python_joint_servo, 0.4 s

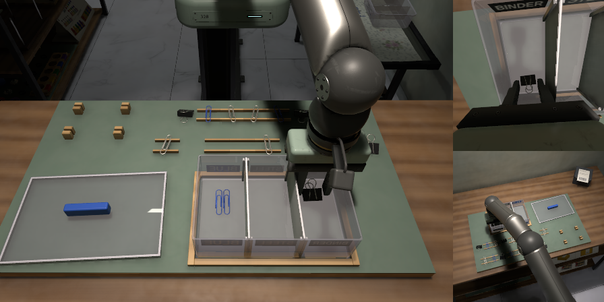R joints -14 61 3 56 -3 63 17, 705 184 43, 0 0 -100, 0 -100 0, 37. Torso joints 518. Camera 1021 41 519, -64 0 -77, 0 100 0
arm.servo_j([-0.251, 1.071, 0.044, 0.974, -0.044, 1.096, 0.293])
arm.gripper.move(0.037)
torso.move(0.518)

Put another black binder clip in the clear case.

arm.servo_j([-0.252, 0.965, 0.045, 1.002, -0.041, 1.173, 0.294])
arm.gripper.move(0.041)
